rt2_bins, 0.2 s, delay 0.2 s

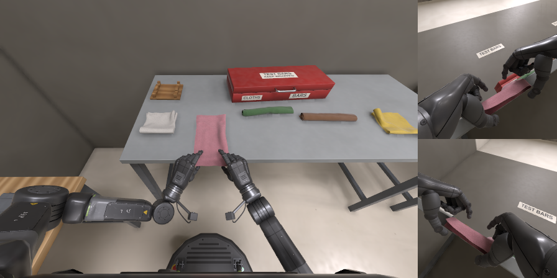R 418 -54 860, 80 43 -41, 36 19 91, 47, tips 15 4 125, 15 88 126, 7 44 74, -10 40 66, -22 39 60. L 417 39 861, 81 -43 -41, -36 19 -91, 42, tips 15 -7 124, 15 -84 125, 6 -43 74, -10 -40 66, -21 -39 60. Base. Head 0 49. Camera 82 1 1397, 64 0 -77, 0 -100 0

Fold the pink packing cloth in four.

0 126 128 130 128 128 128 162 128 128 128 128 125 128 128 128 128 128 128 128 128 128 128 127 128 130 128 128 128 181 128 123 128 128 136 127 128 128 128 128 128 128 128 128 128 128 128 128 128 128
